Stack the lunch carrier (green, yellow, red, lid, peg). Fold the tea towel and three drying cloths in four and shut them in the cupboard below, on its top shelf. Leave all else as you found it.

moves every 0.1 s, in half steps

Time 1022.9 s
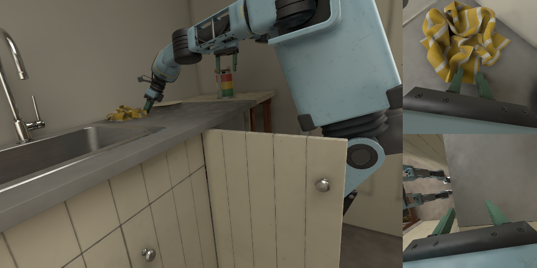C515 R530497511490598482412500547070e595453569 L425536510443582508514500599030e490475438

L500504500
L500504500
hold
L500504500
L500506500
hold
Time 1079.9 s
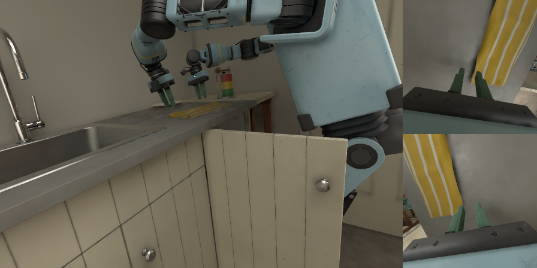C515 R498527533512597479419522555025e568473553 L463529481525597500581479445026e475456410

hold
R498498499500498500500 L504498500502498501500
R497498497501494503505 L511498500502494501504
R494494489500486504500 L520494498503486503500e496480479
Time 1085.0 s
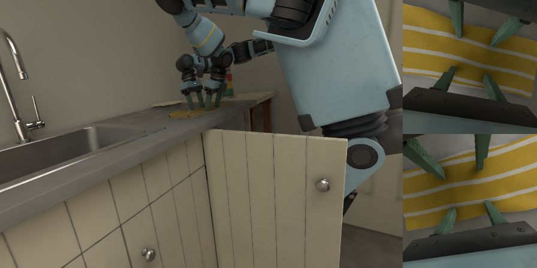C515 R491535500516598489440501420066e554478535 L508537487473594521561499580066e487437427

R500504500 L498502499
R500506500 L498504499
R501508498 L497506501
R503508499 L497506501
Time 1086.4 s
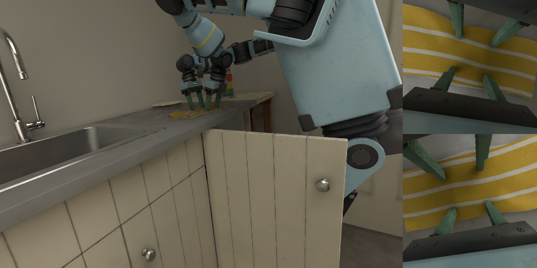C515 R491536500515598488440500420066e554478535 L508537488473594521561500580066e487437427

R500508500498500499490 L499506502498498499490
R500508500498500499490 L497508501498498499490
R500508500500500500490 L498506499500500500496
R500508500500500500503 L498506499500500500503
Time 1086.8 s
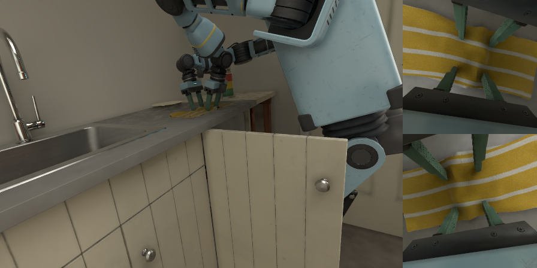C515 R491536500515598488440500420056e554478535 L508537488473594520560500580058e487437427

R500508500500500500495 L498508499500500500492
R500508500500500500490 L500508500500500500490
R500508500498500499490
R500508500498500499504 L500508500498500499504
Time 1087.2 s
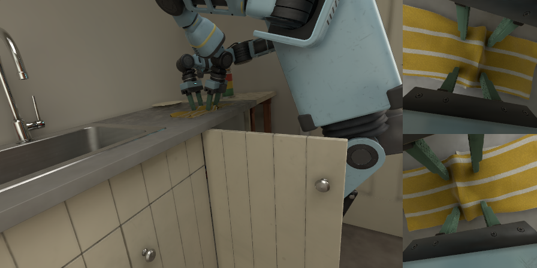C515 R491536500515598488440500420049e554478535 L508537488473594521560500580049e487437427

R500508500500500500496 L498508499498500499496
hold
hold
hold
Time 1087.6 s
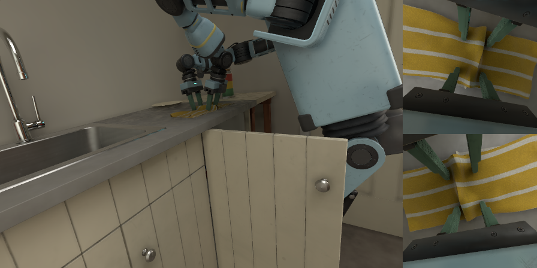C515 R491536500515598488440500420045e554478535 L508537488473594520560500580045e487437427

R500508500498500499491 L500506500500500500490
L500508500500500500490
R500508500500500500503 L498508499498500499504
hold
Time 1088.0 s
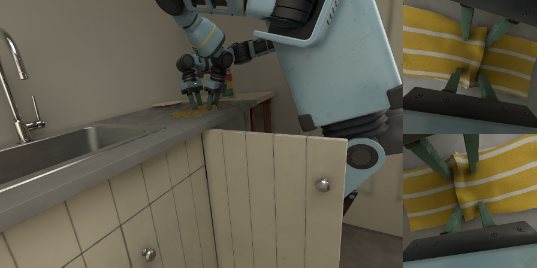C515 R491536500515598488440499420039e554478535 L508537488473594520560500580039e487437427

R500508500500500500490 L498508499500500500490
R502508501498500499490 L500508500500500500490
R502508501498500499496 L501508498498500499490
R500508500500500500503 L498508499498500499503
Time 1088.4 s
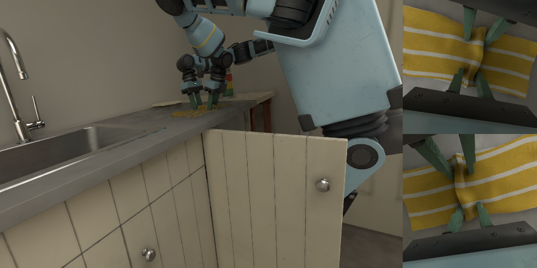C515 R491536500515598488440499420032e554478535 L508537488473594520560500580026e487437427

R500510500501500498492 L498508499
R500510500501500498490
R500508500 L500508500500500500490
R500508500498500499503 L500508500500500500490
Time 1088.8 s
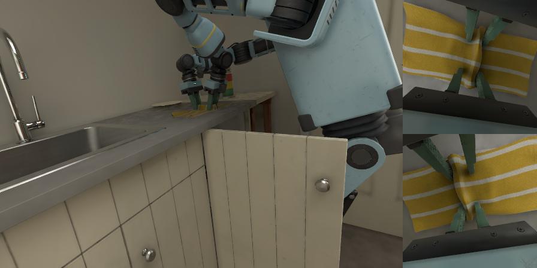C515 R491536499515598488440500420023e554478535 L508537488473594521560500580026e487437427

hold
L499508497498500499503
R502508501500500500490 L499508497498500499495
R502510501500500500490 L498508499498500499490
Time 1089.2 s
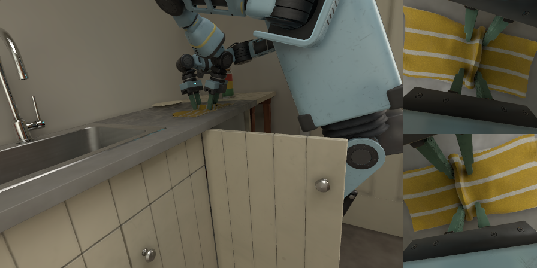C515 R491536499515598488440499420026e554478535 L508537488472594520560500580026e487437427

hold
R500508500500500500503 L500508500500500500503
R500508500500500500495 L500508500501500498495
R500508500500500500490
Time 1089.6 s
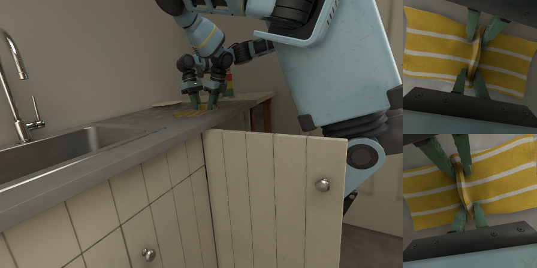C515 R491536499515598488439499420019e554478535 L508537488472594521560500580019e487438427

R500510500501500498490 L499510497498500499500
R500508500499500497490
hold
R500510500500500500503
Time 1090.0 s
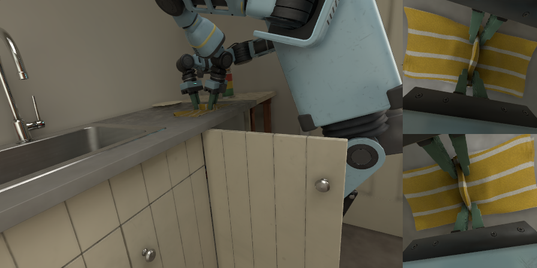C515 R491536499516598488439500420010e554478535 L508537488473594521560500580013e487438427

R500510500500500500497 L501508498498500499493
L501508498498500499493
R499508502 L498508499498500499494
L498510499498500499503
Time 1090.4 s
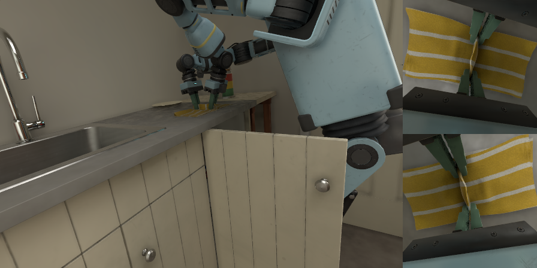C515 R491536499515598488439499420006e554478535 L508537488473594520560500580005e487438427

L498508499500500500495
hold
R502510501
hold
hold
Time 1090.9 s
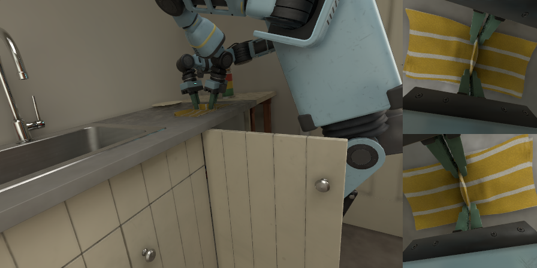C515 R491536499515598488439499420006e554478535 L508537488472594521560500580004e487438427

R499508502
L498510499
R502510501
hold
L501508498
R499508502
L498510499
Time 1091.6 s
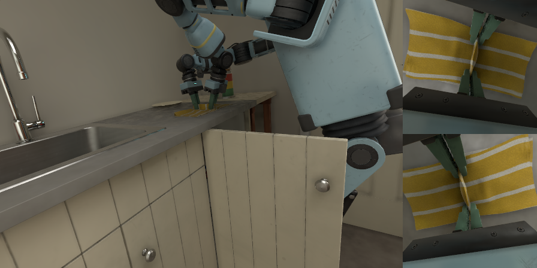C515 R491536499515598488439499420006e554478535 L508537488472594521560500580004e487438427

hold
hold
R501510503 L501508498
hold
hold
L498510499
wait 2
L501508498
hold
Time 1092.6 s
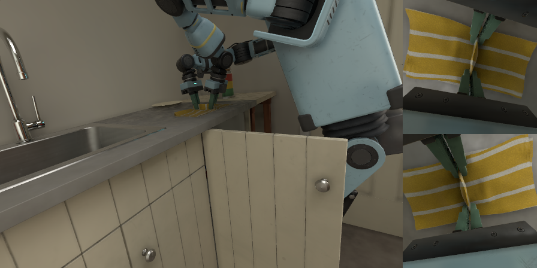C515 R491536499515598487440499420006e554478535 L508537488472594521560500580004e487438427

L498510499
R499508502
hold
L501508498
R501510503
hold
L498510499
hold
L499508497
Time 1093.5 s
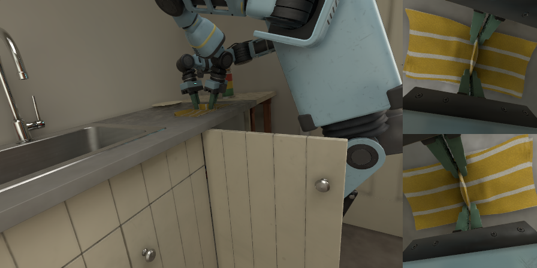C515 R491536499515598487440499420006e554478535 L508537488472594521560500580004e487438427

hold
L500510500
hold
R499508502
hold
R501510503
L499508497
hold
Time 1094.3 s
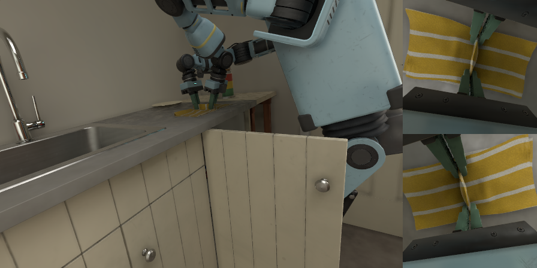C515 R491536499515598488440499420006e554478535 L508537488472594521560500580004e487438427

hold
R499508502 L500510500
hold
R501510503
hold
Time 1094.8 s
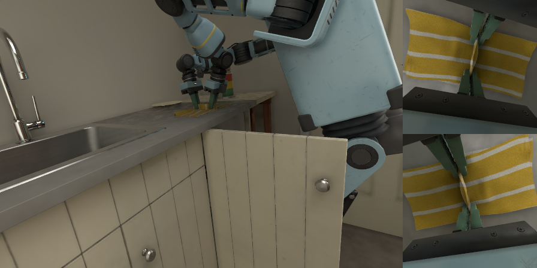C515 R491536499515598487440499420006e554478535 L508537488472594521560500580004e487438427

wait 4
L499508497
hold
L500510500
R499508502
hold
hold
hold
L499508497499500497500
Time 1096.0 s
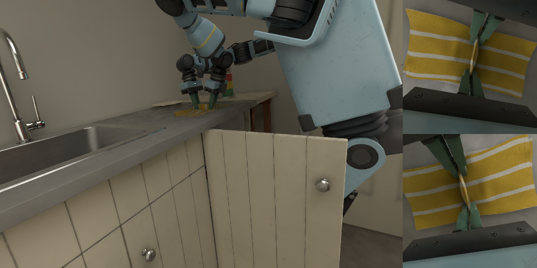C515 R491536499515598488440499420006e554478535 L508537488472594521560500580004e487438427

hold
R501506503502498501500 L500508500
R501504503 L500504500
R499500502 L500502500
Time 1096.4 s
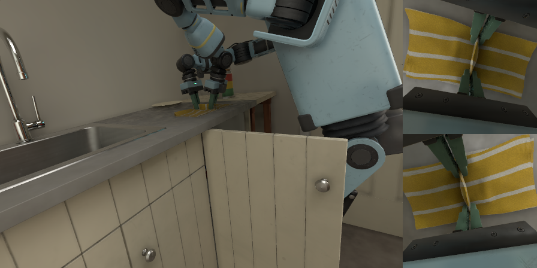C515 R491536499515598488440500420005e554478535 L508537488473594520560500580004e486438427

R500494500 L500494500
R500486500501500498495 L501488498
R500480500 L501482498
R500482500500500500500 L501480498
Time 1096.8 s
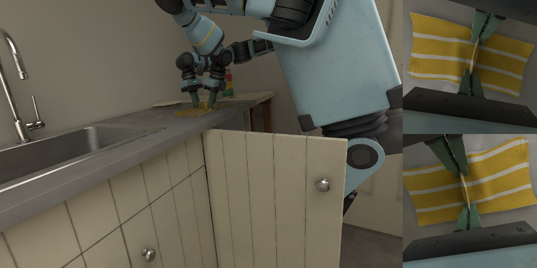C515 R491533500516598489440500420003e554477535 L507534488473594520560500580004e486436426

R500484500 L500482500
R500484500 L500486500
R500488500 L500490500
R500494500 L500494500
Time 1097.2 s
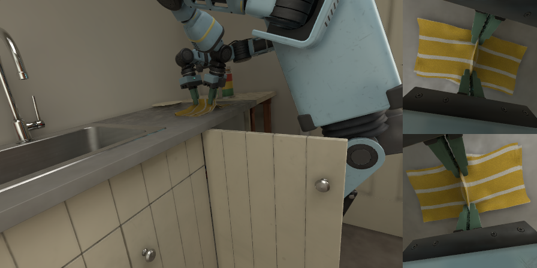C515 R491529499515598489440500420003e554475536 L507531488473594520560500580004e486434424

hold
hold
hold
R500498500 L500498500
R500492500 L500492500
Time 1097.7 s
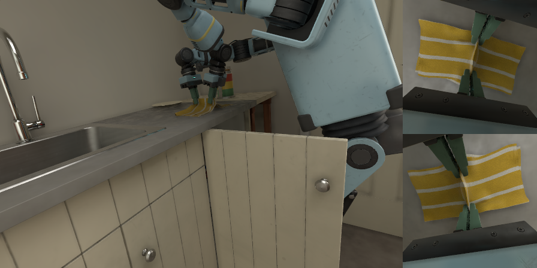C515 R491529499516598489440500420003e554475536 L507530488473594520560500580004e486434424

R500480500 L502480501e503482493
R499470502 L502470501e508474492
R499462502 L503462499
R500460500 L501460498
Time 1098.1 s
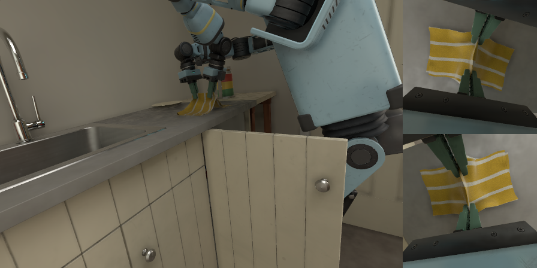C515 R491522500516598489440500420003e554472536 L508523488473594520560500580004e488429422

R500456500 L501458498
R500458500 L500458500
R499456502 L500458500
R500456500e500470500 L500458500
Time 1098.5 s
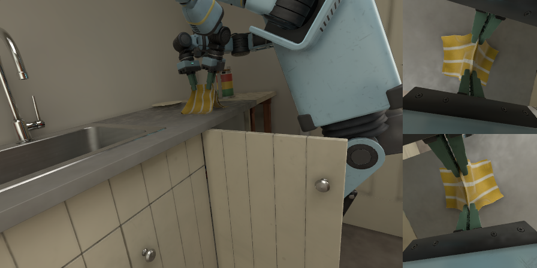C515 R491512500516598488440500420003e553468536 L507513488473594520560500580004e488425418

R500458500 L501458498
R500458500 L501458498
R500460500500502500500 L501462498499502497500e505480483
R504464500501506498500 L503464497501506498500
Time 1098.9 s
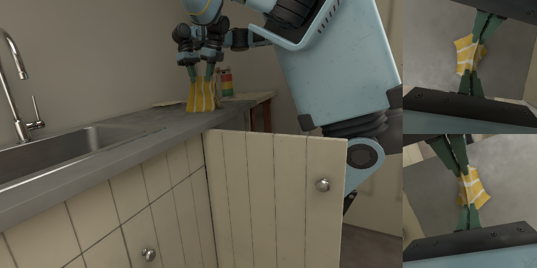C515 R492503500515598489439500421003e553462536 L507504488474594521561500579004e489420414

R512472497501514498500 L506472492501514498500
R522482494501522498500 L508484486501522498500
R527488494502526496500e516486524 L511488485502526496500
R529490493502528496500e519476526 L511490485502528496500
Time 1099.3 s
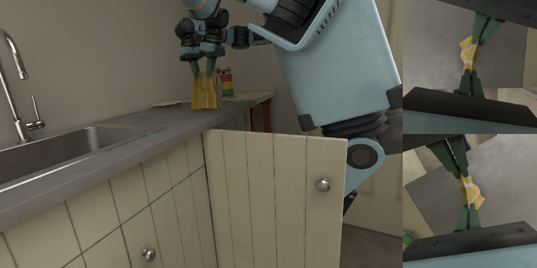C515 R497499499515598487427502432003e555459539 L509501485479594525573498568004e488419408

R529492493502530496500e518482523 L510492482502530496500
R530490491502530496500 L512492483502532496500
R530494491502530494500 L512494481502530496500
R529492493502530494500 L512494481502530494500
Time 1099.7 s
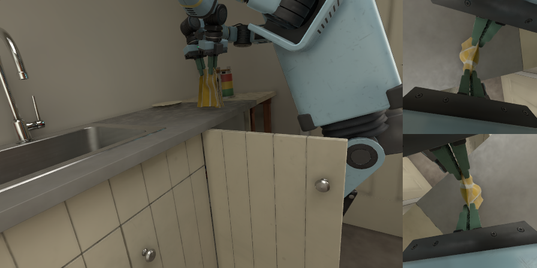C515 R503497497515598486413506450003e559457544 L512499481488594531587495549004e484421400

R529492493502530496500 L512492483502530494500
R530492491502530496500 L512492483502530496500e491506466
R530492491502530496500 L512492481502530496500
R529490493502530496500 L513492479502530496500
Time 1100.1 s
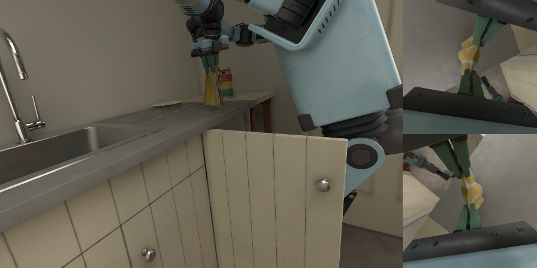C515 R510495495513598484405508471003e563456548 L515497477499594534596491528004e482424392

R530492491502530494500 L512494481502530496500
R531494489501532494500e517490516 L515496480502530496500
R535498484499532493500e519492517 L519498480501532494500
R541500481499532493500 L521500481499532493500
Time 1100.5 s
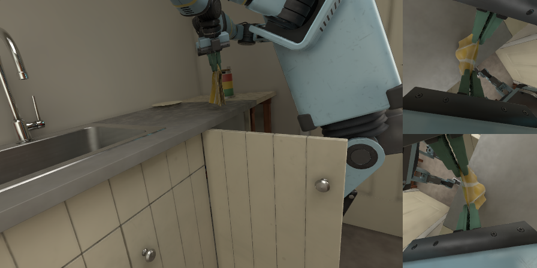C515 R517494492513597481401512495003e567454552 L518496473511593534599487505004e479428386

R545502476499532491500 L523502482497532492500
R545504476498532490500 L524506480498534490500
R545504476498532490500 L523504482498534490500
R546502474498534490500 L521504481498532490500
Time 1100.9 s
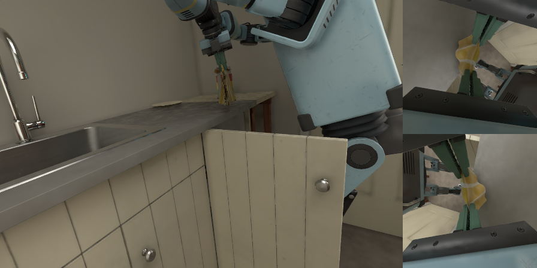C515 R527495487514596477404519519003e570455555 L523497468525593528596480481004e477434384

R544502473497534492500 L524504480497532492500e493516497
R544504473497532492500 L524504480499534493500e494518499
R546504474498532490500e515506511 L524504480499534493500e493520501
R543500475498532490500 L522502479498532490500e494520504
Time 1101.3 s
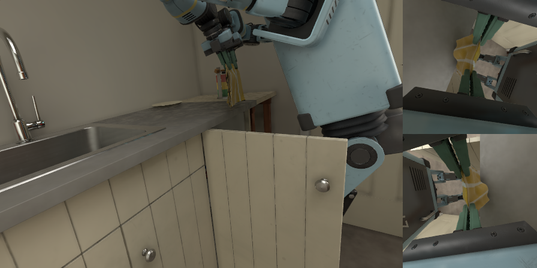C515 R537496481513595471412525541003e574455558 L528497464536591519587475458004e476438384

R540506478498530490500 L519506480498530490500e495518507
R535502480499526493500 L516502483499526493500e497514507
R525500487500518496500 L512502488497518497500e497510507
R514502493499510497500 L508502491498510499500
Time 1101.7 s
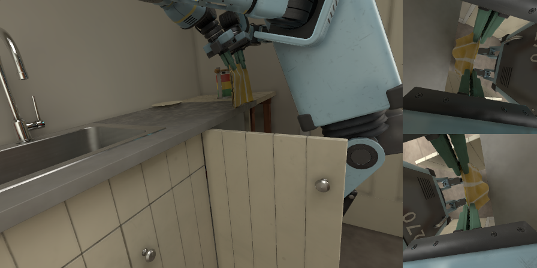C515 R543496477512594468422529555003e576455560 L532498461543589512578470445004e475441385

R505500498 L502500496500504500500
hold
R499500502501500498500
hold
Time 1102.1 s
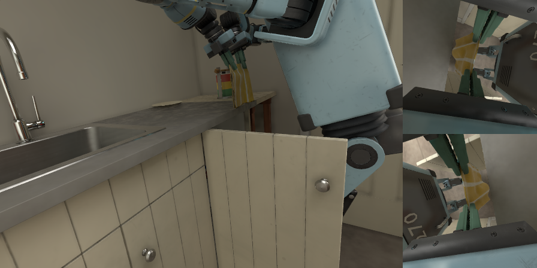C515 R544497477512594467423530556003e577455560 L532498461544589512577470444004e474442385

hold
hold
hold
hold
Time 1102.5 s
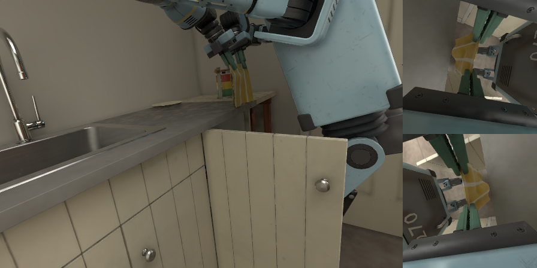C515 R544497477512594467423530556003e577455560 L532498461544589512577470444004e474442385

hold
hold
hold
hold
hold
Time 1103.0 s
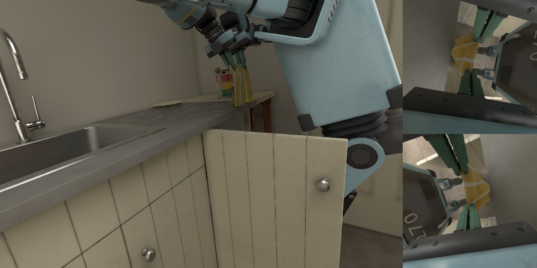C515 R544497477512594467423530556003e577455560 L532498461544589512577470444004e474442385

R501504503 L498504499
R501510503 L498510499498500499500
R501522503 L501524498
R499534502499500497500 L501536498496500498500
